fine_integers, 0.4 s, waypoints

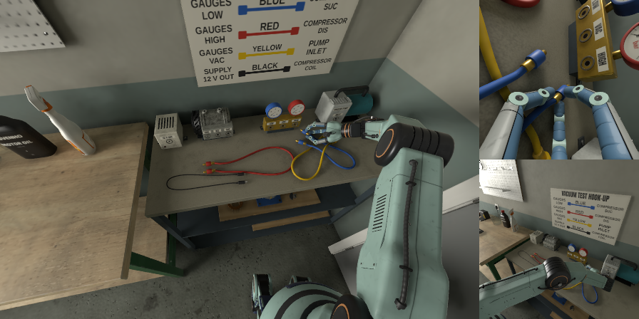R 677 -86 19, 40 72 -56, 89 -17 42, 18, tips 0 -16 146, 15 8 146, -15 9 147. Base. Camera 44 214 667, 58 3 -82, 6 -100 0
67749,-8551,1868,-18066,-18406,-13168,1768,0,-1597,14627,1506,849,14632,-1473,900,14669,0,0,0

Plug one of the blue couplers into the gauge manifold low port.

67826,-8547,1737,-17960,-18388,-13147,894,0,-1099,14627,1106,649,14632,-1394,785,14587,-3,10,0
